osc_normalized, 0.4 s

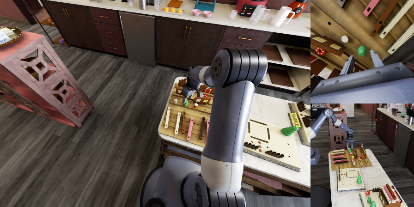R 543 164 96, 0 0 -100, -87 50 0, 50. Base. Camera 8 180 752, 53 21 -82, 37 -93 0

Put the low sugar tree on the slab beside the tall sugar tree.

[0.003, 0.001, -0.245, -0.003, 0.001, 0.014, 0.10, 0.000, 0.000, 0.000]
